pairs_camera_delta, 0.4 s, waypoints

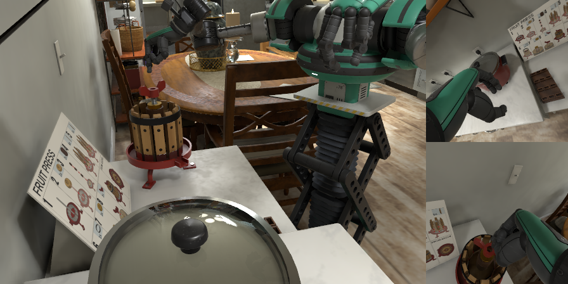R -183 -216 1078, -24 96 15, -82 -28 50, 0, tips 24 45 81, 17 49 125, 6 44 78, -10 40 67, -23 38 61. L 216 -136 603, 3 90 43, 90 -21 37, 33, tips 15 -23 124, 23 -71 126, 6 -71 125, -10 -40 66, -22 -39 59. Base. Camera 591, -3 -91 -42

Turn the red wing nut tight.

R: position x=-3 y=+0 z=+19 rotation rx=+7.5 ry=-3.1 rz=-9.4 thumb thumb_x=-3 thumb_y=-1 thumb_z=+0 index index_x=+0 index_y=-1 index_z=+0 middle middle_x=+0 middle_y=+0 middle_z=-3 ring ring_x=+0 ring_y=+0 ring_z=-2 little little_x=+1 little_y=+0 little_z=-2 | L: position x=+0 y=+0 z=+0 grip=+1 thumb thumb_x=+0 thumb_y=+0 thumb_z=+0 ring ring_x=+0 ring_y=+0 ring_z=+0 little little_x=+0 little_y=+0 little_z=+0 | base forward=+0 left=+0 turn_left=+0.0
